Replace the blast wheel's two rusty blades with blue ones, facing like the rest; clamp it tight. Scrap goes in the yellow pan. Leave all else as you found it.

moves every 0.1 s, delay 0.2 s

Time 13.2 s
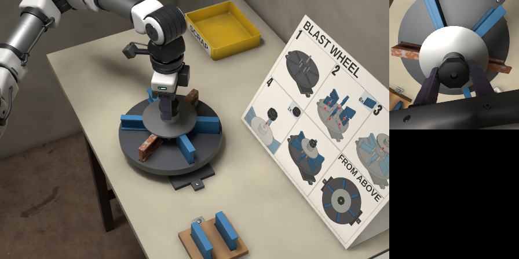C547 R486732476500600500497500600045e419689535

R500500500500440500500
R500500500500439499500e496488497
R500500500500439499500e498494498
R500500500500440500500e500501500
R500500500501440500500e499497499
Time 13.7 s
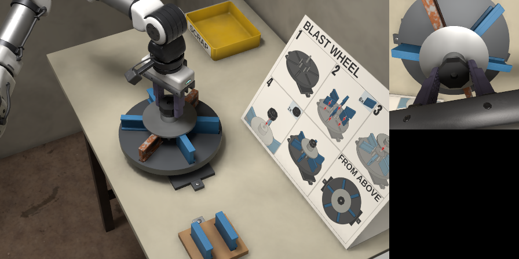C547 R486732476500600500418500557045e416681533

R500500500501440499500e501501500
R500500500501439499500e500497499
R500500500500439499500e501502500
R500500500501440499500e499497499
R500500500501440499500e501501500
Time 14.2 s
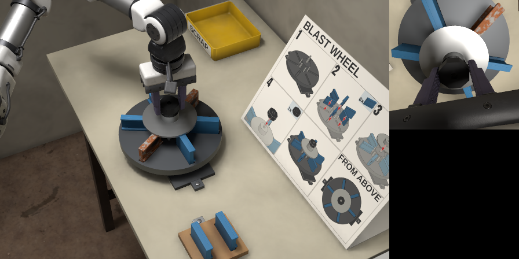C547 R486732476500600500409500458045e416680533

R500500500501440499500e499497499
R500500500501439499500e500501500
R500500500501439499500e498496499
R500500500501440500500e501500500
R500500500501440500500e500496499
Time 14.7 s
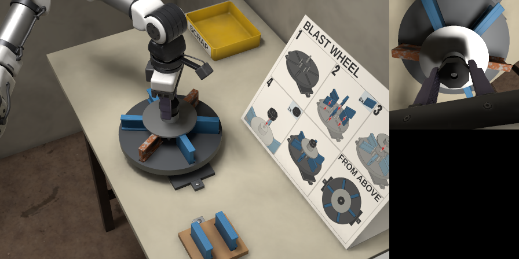C547 R486732476500600499491499400045e416680533

R500500500501440500500e502500499
R500500500501439500500e500496498
R500500500501439500500e502500499
R500500500501439500500e501496498
R500500500501440500500e502500499
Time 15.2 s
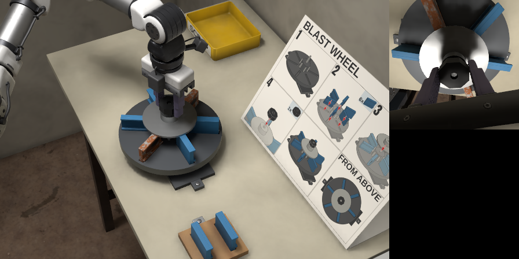C547 R486731476501600499587499451045e415680533

R500500500501440501500e501496498
R500500500501450501500
R500500500500468501500
R500500500500485501500
hold
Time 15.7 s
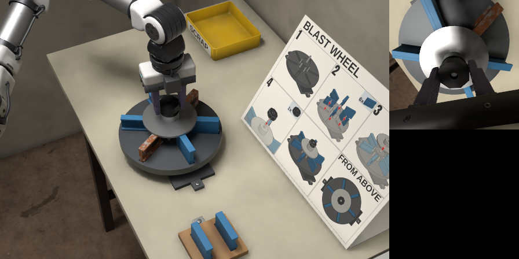C547 R486731476501600500590499543045e414677532

hold
hold
R500500500500500500510
hold
hold
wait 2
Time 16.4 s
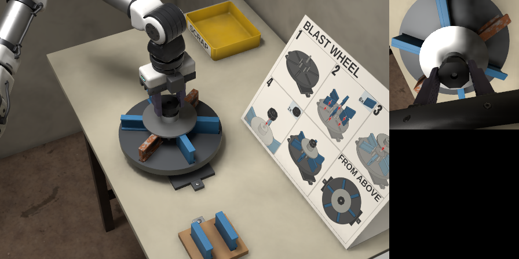C547 R486731476501600500587500549049e414676532

hold
R500500500500513500500
R500500500500535500500e507517504
R500500499500552501500
R500501500500559501500
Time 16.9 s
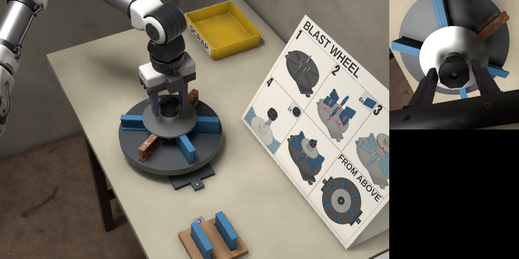C547 R486731476501600500595499531055e415679533

R500500500500560500500
R500500500500561500500
R500500500500561500500e503507501
R500500500500560500500
R500500501500560500500e499499500
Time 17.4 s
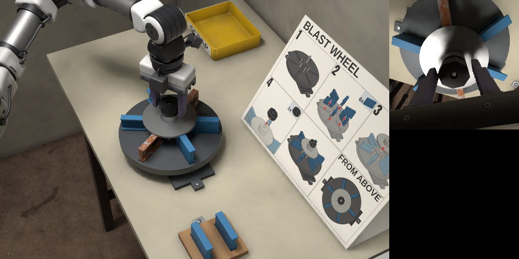C547 R486731476500600500581500442055e418688535

R500501500500560501500e501501500
R500500500500560501500e501500500
R500500499500560500500e500500500
R500500500500560500500e499498500
R500500501500560500500e498498500
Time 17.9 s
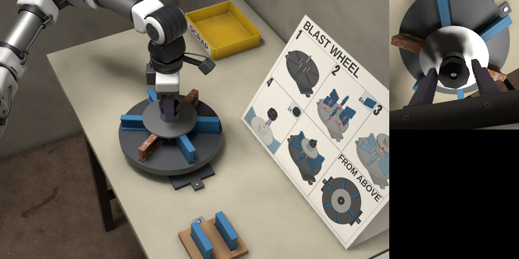C547 R486731476500600500491500400055e419689535

R500500500500561501500e501504501
R500500500500561501500e499498500
R500500500500560501500
R500500500500560500500e499498500
R500500500499560500500e499502501
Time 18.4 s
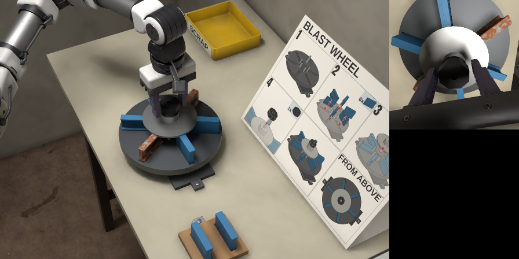C547 R486731476500600500409500458055e419689535

R500500500500560500500e497494499
R500500500500560501500e500500500
R500500500500560501500e501500500
R500500500500560501500e501501500
R500500500500561500500e501504501
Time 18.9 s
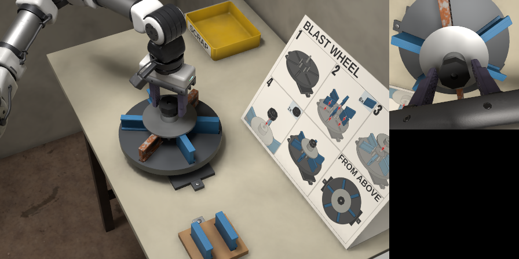C547 R486731476500600500418500557055e419688535

R500500500500561500500e499499500
R500500500500560500500
R500500500500550500480e502507501
R500500500500532500500
R500500500500514500500
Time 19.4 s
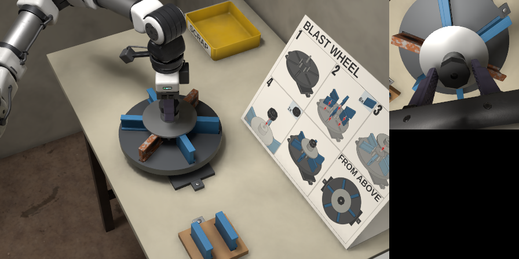C547 R486732476501600500514500599055e419691535

R500500500
R500500500500501500500
hold
R500500500500500500490
R500500500500500500490
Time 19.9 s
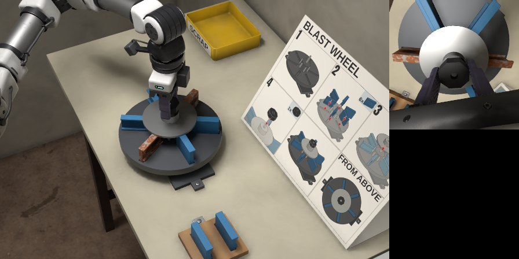C547 R486732476501600500527500596044e420692535

R500500500500488500490
R500500500500465500500
R500500500500447500500
R500500500500441500500
R500500500500440500500
R500500500500440500500
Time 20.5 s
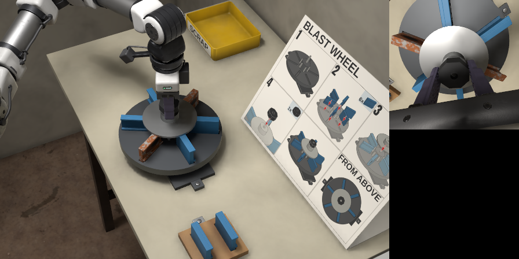C547 R486731476500600500487500599044e418688535

R500500500500439500500e496486496
R500500500500439500500e497490497
R500500500500440500500e500499500
R500500500501440500500e500500500
R500500500501440500500e502506502
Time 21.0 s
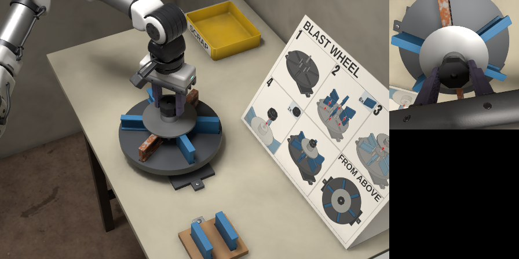C547 R486731476500600500408500539044e415680533

R500500500501439499500e499499500
R500500500501439499500e501501500
R500500500501440500500e499496499
R500500500501440500500e501501500
R500500500501440500500e499496499
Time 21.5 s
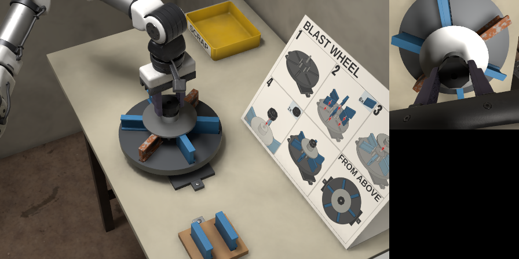C547 R486731476500600499420500440044e416680533

R500500500501439500500e501501500
R500500500501439500500e500495498
R500500500501440500500e502502500
R500500500501440500500e500496498
R500500500501440500500e502500499
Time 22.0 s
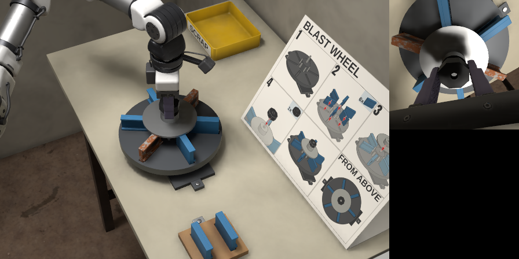C547 R486731476500600499522499403044e415680533

R500500500501439500500e500495498
R500500500501439500500e502501500
R500500500501440501500e501496498
R500500500501440501500e502500499
R500500500501440500500e499493497
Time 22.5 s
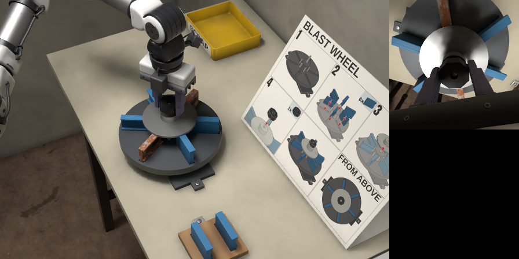C547 R486731476501600499592499460044e415680533

R500500500500450501500
R500500500500468501500
R500500500500485500500
hold
hold
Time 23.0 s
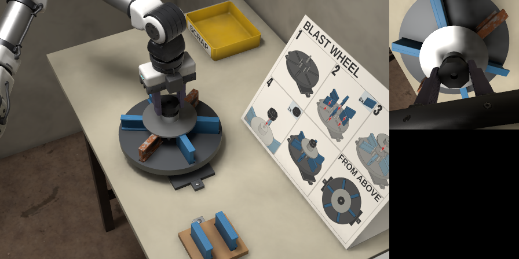C547 R486731476501600500588500547044e414676531

hold
R500500500500500501511
hold
hold
R500500500500500500500
hold
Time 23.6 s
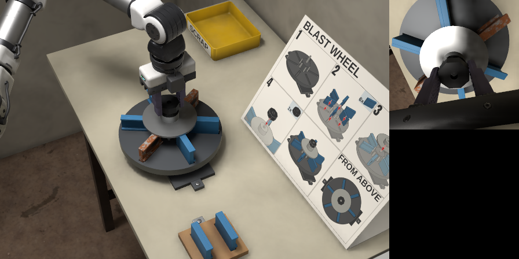C547 R486731476500600500587500549055e414676531

hold
R500500500500512500500
R500500500500534500500
R500500500500553501500e510524507
R500500500500560501500
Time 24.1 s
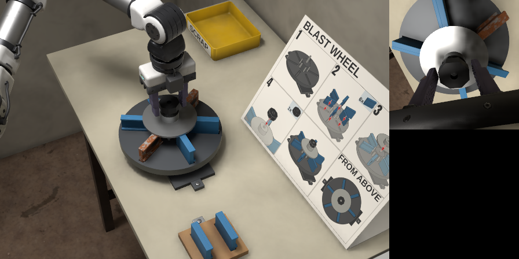C547 R486731476501600500592500540055e414676531

R501500500500560500500
R500500500500560500500
R500500499500560500500e504510502
R500500500500560500500e502506501
R500500500500560500500e501502500
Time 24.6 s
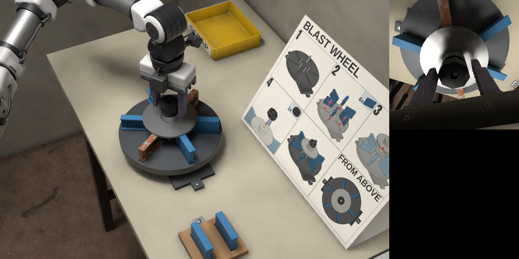C547 R486731476500600500582500442055e418687534

R500501500500561501500e500500500
R500500500500561501500e500497499
R500500500500560500500e499498500
R500500500500560500500e500503501
R500500500500560500500e499499500
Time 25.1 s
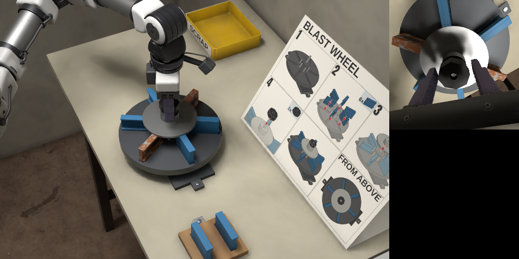C547 R486731476500600500481500402055e419688535

R500500500500560501500
R500499501500560501500e499498500
R500501500499560501500e500501500
R500500500500560500500e497493499
R500500500500561500500e500500500
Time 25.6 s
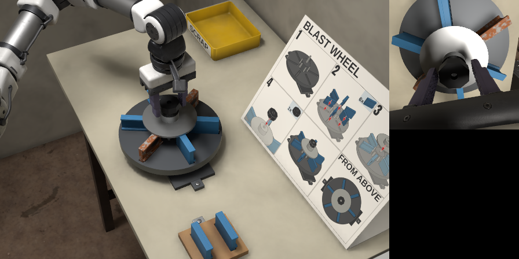C547 R486731476500600500410500457055e419689535

R500500500500561500500e501501500
R500501500499560501500e501502500
R500500500500560501500
R500499500500560500500e500500500
R500500500500560500500e500500500
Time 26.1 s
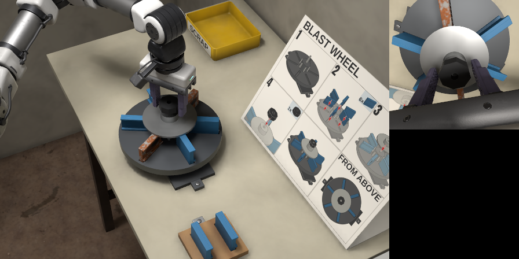C547 R486731476500600500418500557055e419689535

R500500500500560500500e497492499
R500500500500561501500
R500500500500550500480e503508501
R500500500500531500500
R500500500500514500500
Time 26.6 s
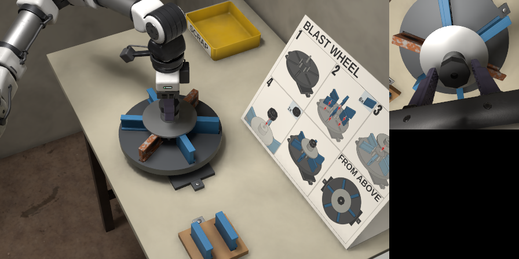C547 R486731476500600500507500600055e419689535

R500500500500505500500
hold
R500500500
R500500500500500500490
R500500500500500500490
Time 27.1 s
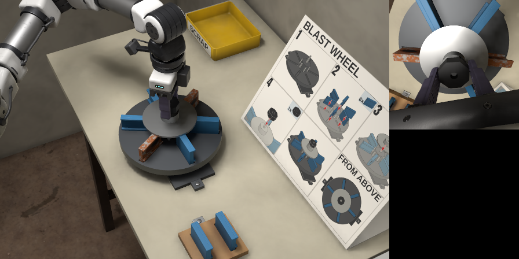C547 R486731476500600500527500596045e420692535

R500500500500488500500
R500500500500465500500
R500500500500447500500
R500500500500441500500
R500500500500440500500e491474494
R500500500501440500500
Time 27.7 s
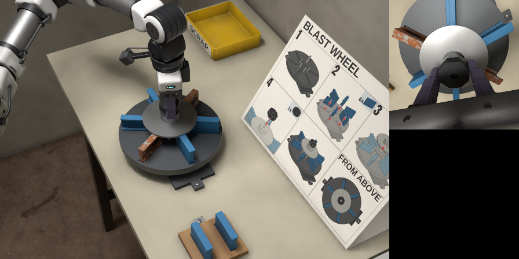C547 R486731476500600500467500594045e418686534

R500500499501439500500e497489497
R500500499501439500500e499496499
R500500499501440500500e501502501
R500500499501440500500e499496499
R500500499500440500500e501502500
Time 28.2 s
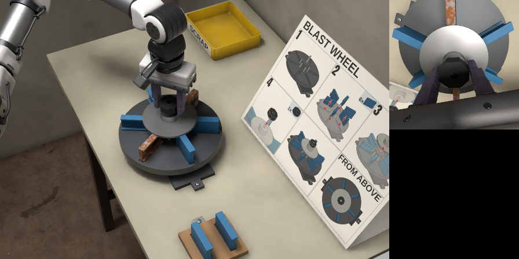C547 R486731476500600500404500529045e415680533

R500500499500440500500e499497499
R500500499501440500500e502501500
R500500499501439500500e502502501
R500500499500439500500e502504501
R501500499501440499500e500500500
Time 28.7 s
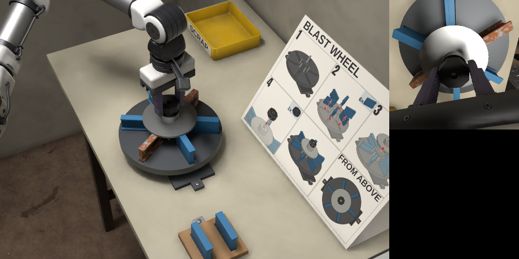C547 R486731476500600500427500432045e415679533

R501500499501440499500e500500500
R501500500501440499500e500499500
R501500500501440499500e500499500
R501500500501440499500e500498499
R501500500501439500500e500498499
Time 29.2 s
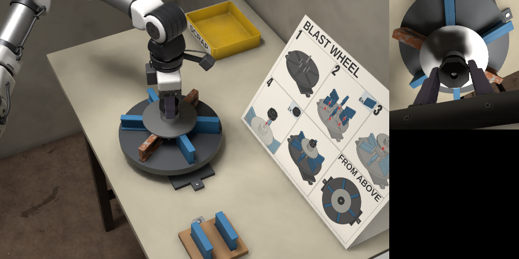C547 R486731476500600499532499405045e415680533

R501500500501439500500e500498499
R500500500501439500500e501499499
R500500500501440500500e501498499
R500500500501440500500e501498499
R500500500501440500500
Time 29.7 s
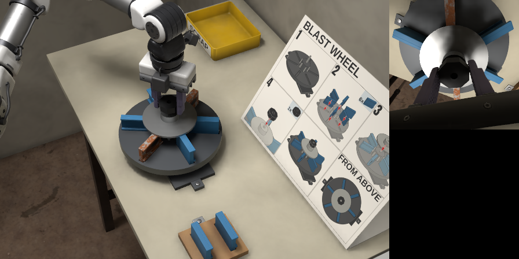C547 R486731476500600499595499470045e415680533

R500500500501450500500e497486495
R500500500501468500500
R500500500500485500500
hold
hold
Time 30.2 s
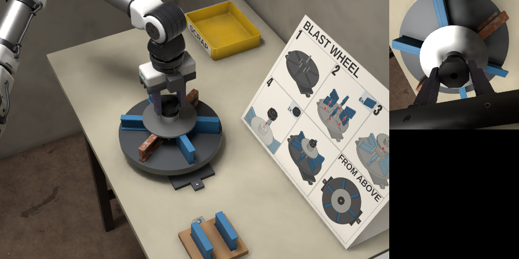C547 R486731476501600500587500548045e414675531

hold
R500500500500500500510
hold
hold
hold
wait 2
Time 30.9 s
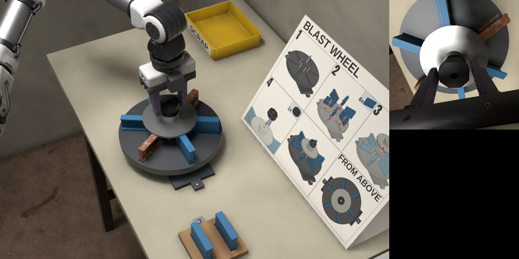C547 R486731476501600500587500549055e414675531

R500500500500513500500
R500500500500535501500
R500500500500552501500
R501500500500559500500
R500500500500560500500e509526506
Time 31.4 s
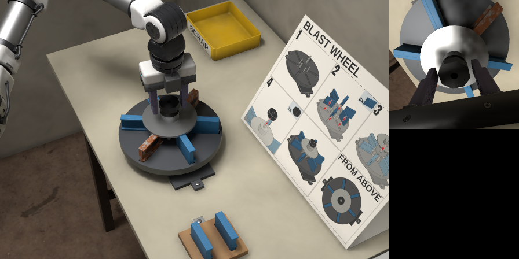C547 R486731476500600500598500521055e415677532

R500500500500561500500
R500501500500560500500e506517503
R500500500500560500500e501504501
R499500500500560500500
R500500500500560500500e499498500
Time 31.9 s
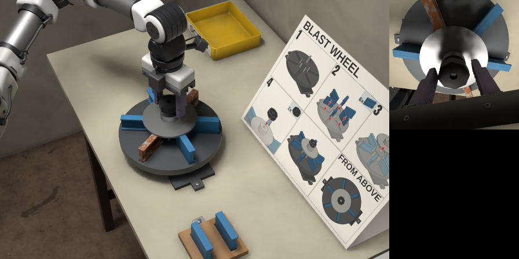C547 R486731476500600500560500420055e419689535

R501501500500560500500e500500500
R500500500500560500500e497493499
R500500500500561501500
R500499501500561501500e499498500
R500500500500560501500e501501500
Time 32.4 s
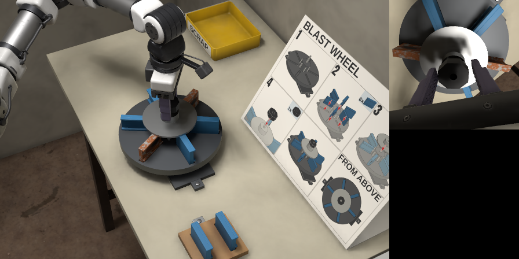C547 R486731476501600500471500404055e419689535

R500500500500560500500e498494499
R500500499499560500500e500500500
R500500500500560500500e500501500
R500500500500560501500e500502501
R500500500500561501500e503504500
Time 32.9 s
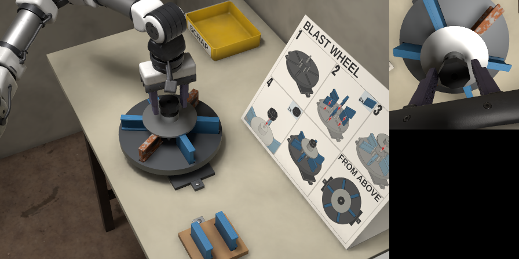C547 R486731476500600500403500477055e419688534

R500500500500561501500e500499500
R500500500500560500500e500501500
R500500500500560500500e497495500
R500500500500560500500e500502501
R500500500500560501500e499498500
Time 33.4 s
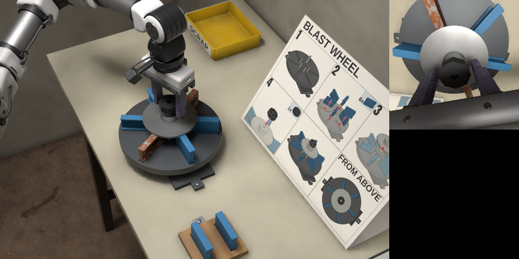C547 R486731476500600500439500579055e419689535

R500500500500560501500e501502500
R500500501500550500480
R500500500500532500500
R500500500500515500500
hold
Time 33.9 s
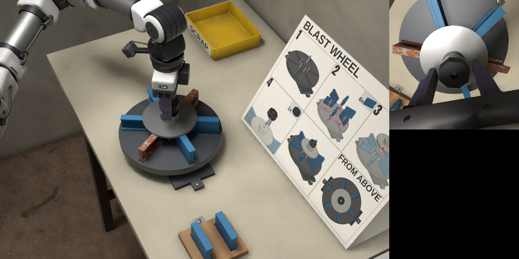C547 R486731476500600500519500598055e419690535

R500500500
hold
R500500500500500500490
R500500500500500500490
R500500500500487500500
R500500500500465500500
R500500500500447500500
